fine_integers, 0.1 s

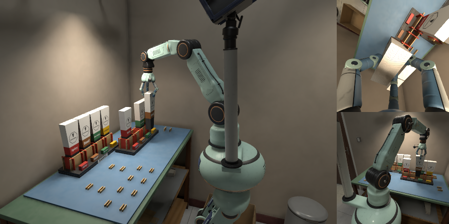R 505 -248 362, 0 -1 -100, 100 0 0, 42, tips 0 -35 146, 21 16 144, -20 16 144. Base. Camera -100 1114 693, 31 -91 -29, -95 -32 1
50463,-24791,36182,22218,22197,-98,4209,0,-3480,14641,2097,1598,14391,-2047,1600,14415,0,0,0

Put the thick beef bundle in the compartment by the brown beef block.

53997,-21172,36883,22242,22224,32,2737,0,-1997,14200,1597,598,14191,-1506,689,14056,0,-4,1
